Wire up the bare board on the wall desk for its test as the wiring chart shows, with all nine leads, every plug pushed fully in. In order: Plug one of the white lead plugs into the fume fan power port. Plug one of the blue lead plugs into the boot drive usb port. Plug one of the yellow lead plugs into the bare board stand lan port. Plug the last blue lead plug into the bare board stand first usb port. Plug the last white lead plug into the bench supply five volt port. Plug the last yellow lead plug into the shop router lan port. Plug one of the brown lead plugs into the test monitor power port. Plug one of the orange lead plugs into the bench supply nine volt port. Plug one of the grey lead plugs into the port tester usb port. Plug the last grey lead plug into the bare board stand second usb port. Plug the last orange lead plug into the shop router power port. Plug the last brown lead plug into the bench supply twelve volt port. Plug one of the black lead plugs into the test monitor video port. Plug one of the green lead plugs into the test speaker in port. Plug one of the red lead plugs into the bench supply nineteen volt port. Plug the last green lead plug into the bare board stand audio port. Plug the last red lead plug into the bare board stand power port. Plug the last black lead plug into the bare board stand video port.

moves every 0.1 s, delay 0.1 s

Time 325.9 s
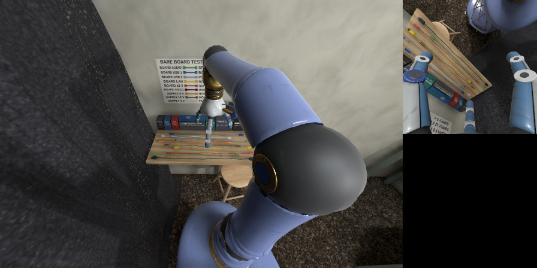C544 R510587351500600500405500470142t500418647i571541647m429541647e528529271 E483544

hold
B502497495
B507491481
B514482464
B519474450
B522470441
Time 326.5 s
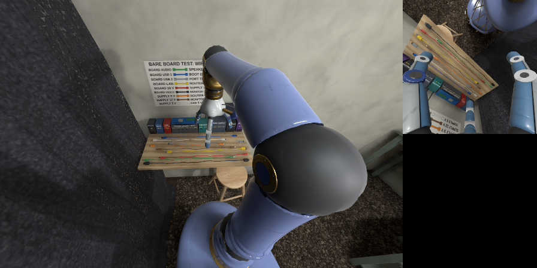C544 R510587351500600500405500470142t500418647i571541647m429541647e528529271 E483544

B523468437
B523469440
B520474449
B514482464
B507490481
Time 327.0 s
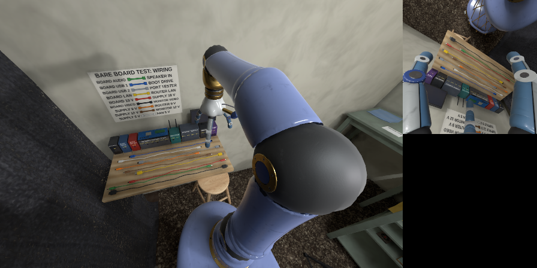C544 R510587351500600499405500470142t500418647i571541647m429541647e527529271 E483544

hold
hold
hold
hold
hold
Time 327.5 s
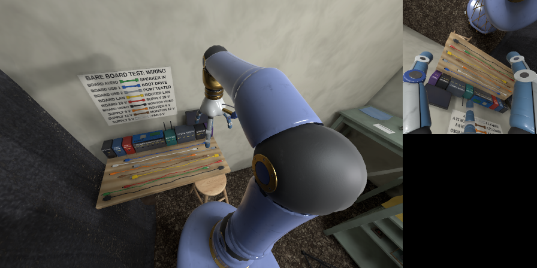C544 R510587351500600500405500470142t500418647i571541647m429541647e527529271 E483544

hold
E512500
E535500
E559500
E568500
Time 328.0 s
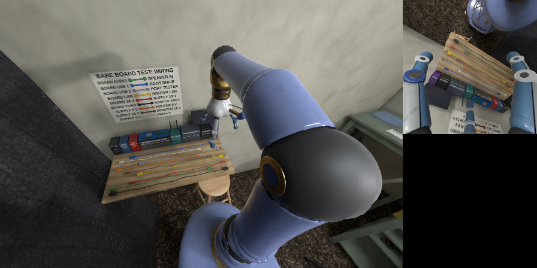C544 R524587349500600500402500481142t500418647i571541647m429541647e532529268 E489544

E553500
hold
hold
hold
hold
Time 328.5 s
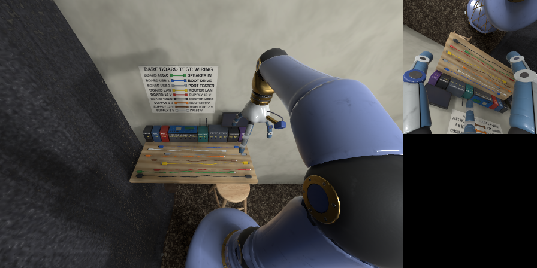C544 R545587343500600500400500499142t500418647i571541647m429541647e539529261 E500544

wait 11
R498498505500500498500t500501500i499500500m501500500
R496495511500500497500t500507500i494497500m506497500
R495495514500500496500t500512500i490494500m510494500
R495495513500499496500t500511500i491494500m509494500
R494495512501499496500t500508499i491495499m509495499
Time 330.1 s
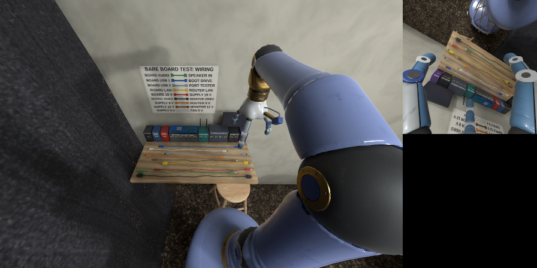C544 R544585347505600500400505499128t500428647i562536647m438536647e538529266 E500544

R494494513501500496500t500506500i491495500m509495500
R495494513500500496500t500505500i490495500m510495500
R495495513500500496500t500506500i490494500m510494500
R495496513501500496500t500507500i490494500m510494500
R495496514501499496500t500508500i490494500m510494500
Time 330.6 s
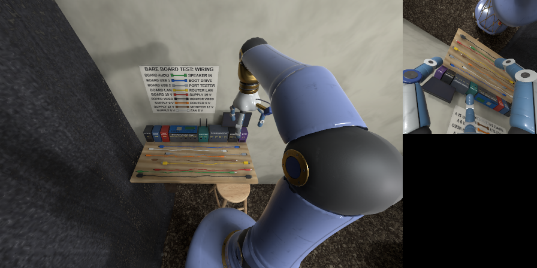C544 R541582354512599500401512499099t500438647i548528647m452528647e537530274 E500544

R495498514500499496500t500508500i490494497m510494497
R494500514500500495500t500508500i490494493m510494493
R494500513501500495500t500508500i490494489m510494489
R495499513501499496500t500509500i489494489m511494489
R495499514500499496500t500511494i490494493m510494493
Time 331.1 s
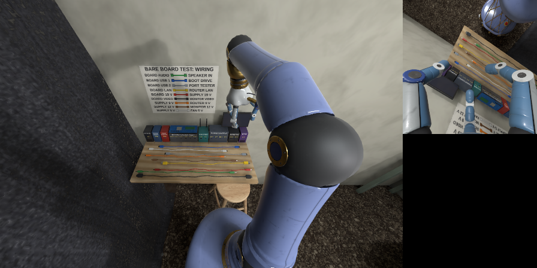C544 R538581362520598501402520498064t500451647i531518638m469518638e535531281 E500544

R495500515500500496500t500512490i491494497m509495497
R494501514501500496500t500512487i492495499m508495499
R494500513501500496500t500511491i493496499m507496499
R495500514500499495500t500509496
R495500514500499495500t500506499i495498500m505497500
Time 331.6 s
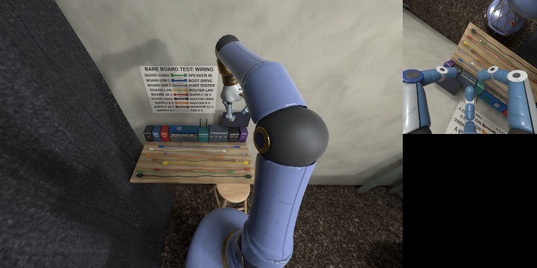C544 R536581370528596501404528498031t500471633i518510633m482510633e533534290 E500544

R494500514501500496500t500505500
R494500514501500496500t500504500
R495500514500499495500t500506500i499499500
R494500514500499495500t500505500
R494500513501500496500t500505500
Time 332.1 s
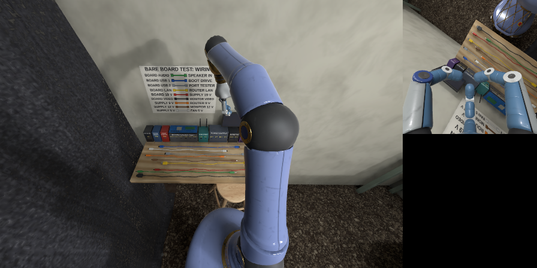C544 R533581377536593501407536496020t500479633i514508633m486508633e529539299 E500544

R495500513501500496500t500501499i497498498m503498498
R495500514500500496500t500502500i500500499m500501500
R495500514500500495500i501500500m499501500
R495501514500499495500
R495501513500499496500
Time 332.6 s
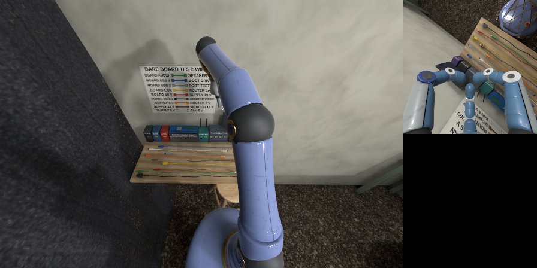C544 R530581385543590502410544497017t500483633i514508632m486508632e525545308 E500544

R495502512501500497500
R496503510501500497500
R497505507500499497500
R498506507
R498506507500500498500
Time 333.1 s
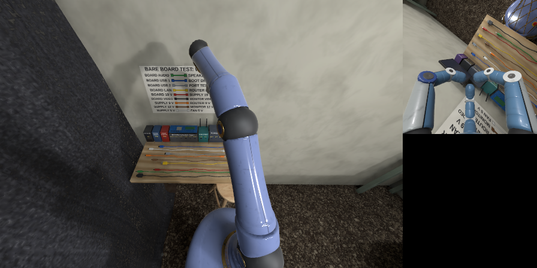C544 R528583390548587502413548496017t500483633i514508632m486509632e521550314 E500544

R498505507501500497500
R497506506
R497506506500500498500
R498505506500500498500
R498506505500500498500
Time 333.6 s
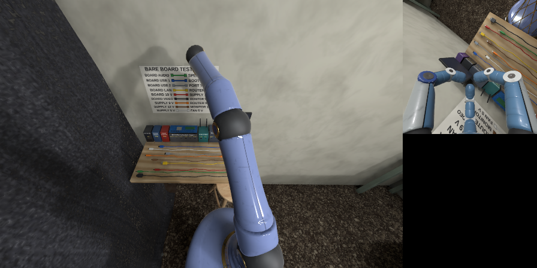C544 R527586394552585503415552496017t500483633i514508632m486509632e519555318 E500544

R498505505500500498500
R497506507500500498500
hold
hold
hold
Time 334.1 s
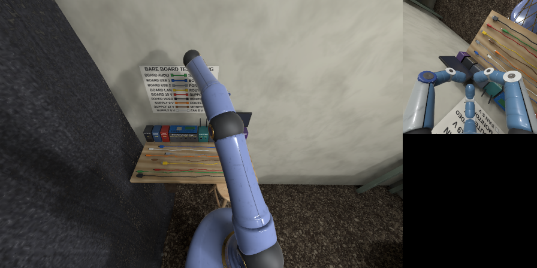C544 R526589396554584502416554496017t500483633i514508632m486509632e517558320 E500544

hold
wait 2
R501499500
R501499501
hold
hold
